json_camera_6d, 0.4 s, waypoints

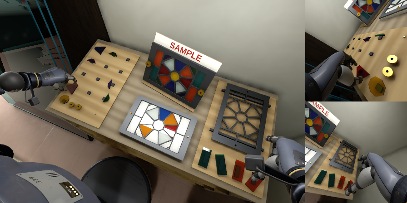R 289 147 429, 3 42 91, 54 -77 34, 72, tips 15 -12 123, 15 106 124, 6 44 74, -10 40 66, -21 39 60. L -393 -77 777, 10 24 97, -79 61 -7, 24, tips 15 -20 125, 15 -74 125, 6 -43 74, -10 -40 66, -21 -39 59. Base. Camera 708, -3 -42 -91
{"right": {"position": [0.289, 0.147, 0.429], "rotation": [-0.841, -0.482, 0.247, 0.541, -0.769, 0.341], "gripper": 0.072, "thumb": [0.015, -0.012, 0.123], "index": [0.015, 0.106, 0.124], "middle": [0.006, 0.044, 0.074], "ring": [-0.010, 0.040, 0.066], "little": [-0.021, 0.039, 0.060]}, "left": {"position": [-0.393, -0.077, 0.777], "rotation": [0.610, 0.752, -0.249, -0.786, 0.615, -0.066], "gripper": 0.024, "thumb": [0.015, -0.020, 0.125], "index": [0.015, -0.074, 0.125], "middle": [0.006, -0.043, 0.074], "ring": [-0.010, -0.040, 0.066], "little": [-0.021, -0.039, 0.059]}, "base": [0.000, 0.000, 0.000]}

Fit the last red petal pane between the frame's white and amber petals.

{"right": {"position": [0.289, 0.147, 0.429], "rotation": [-0.841, -0.482, 0.248, 0.541, -0.769, 0.341], "gripper": 0.072, "thumb": [0.015, -0.012, 0.123], "index": [0.016, 0.106, 0.124], "middle": [0.006, 0.044, 0.074], "ring": [-0.010, 0.041, 0.066], "little": [-0.021, 0.039, 0.060]}, "left": {"position": [-0.393, -0.077, 0.781], "rotation": [0.609, 0.749, -0.260, -0.785, 0.615, -0.069], "gripper": 0.028, "thumb": [0.015, -0.016, 0.125], "index": [0.015, -0.078, 0.125], "middle": [0.006, -0.043, 0.074], "ring": [-0.010, -0.040, 0.065], "little": [-0.021, -0.039, 0.059]}, "base": [0.000, 0.000, 0.000]}
